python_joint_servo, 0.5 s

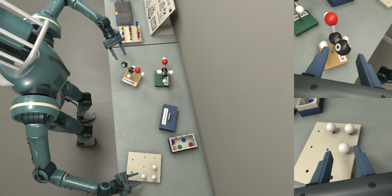R joints -14 43 25 86 80 -48 134, 452 -535 87, 79 15 -59, 19 -98 -1, 40. L joints 39 73 -52 123 -89 40 -25, 428 183 214, 37 -67 -64, -87 -49 0, 52. Torso joints 467. Base. Camera 430 -539 1292, 11 36 -93, 99 -13 6
right.servo_j([-0.246, 0.744, 0.441, 1.497, 1.398, -0.829, 2.339])
right.gripper.move(0.040)
left.servo_j([0.673, 1.273, -0.905, 2.139, -1.550, 0.695, -0.437])
left.gripper.move(0.052)
torso.move(0.467)
base.move(0.000, 0.000, 0.000)

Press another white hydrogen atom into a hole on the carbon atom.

right.servo_j([-0.094, 0.703, 0.320, 1.340, 1.377, -0.787, 2.257])
left.servo_j([0.661, 1.138, -0.958, 2.074, -1.705, 0.685, -0.372])
